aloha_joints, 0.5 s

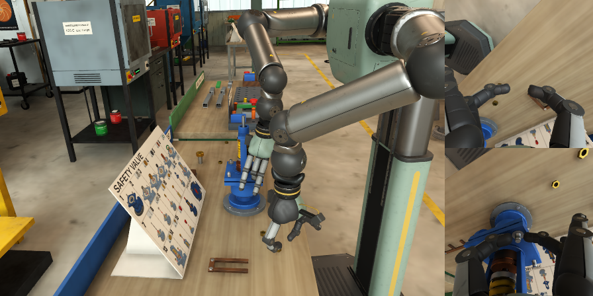R joints 93 -17 -116 86 -69 -1 132, 418 127 915, 12 -7 -99, 49 87 0, 17, tips 0 -20 128, 23 92 138, 0 15 130, -23 82 143. L joints 91 71 -121 111 -61 -10 -18, 401 403 874, 0 -1 -100, 82 58 -1, 27, tips 0 24 129, 23 -103 129, 0 -21 131, -23 -102 130. Torso joints 825. Base. Camera 586 1058 1434, -6 -91 -40, -100 8 -4
[1.580, 1.244, -2.114, 1.937, -1.061, -0.177, -0.310, 0.22, 0.000, 0.024, 0.129, 0.023, -0.103, 0.129, 0.000, -0.021, 0.131, -0.023, -0.102, 0.130, 1.632, -0.296, -2.022, 1.500, -1.201, -0.017, 2.308, 0.13, 0.000, -0.020, 0.128, 0.023, 0.092, 0.138, 0.000, 0.015, 0.130, -0.023, 0.082, 0.143, 0.825, 0.000, 0.000, 0.000]

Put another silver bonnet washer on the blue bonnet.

[1.580, 1.244, -2.114, 1.937, -1.061, -0.177, -0.310, 0.22, 0.000, 0.024, 0.129, 0.023, -0.103, 0.129, 0.000, -0.021, 0.131, -0.023, -0.103, 0.129, 1.631, -0.296, -2.022, 1.500, -1.200, -0.018, 2.308, 0.28, 0.000, -0.030, 0.129, 0.023, 0.097, 0.134, 0.000, 0.023, 0.130, -0.023, 0.101, 0.130, 0.825, 0.000, 0.000, 0.000]
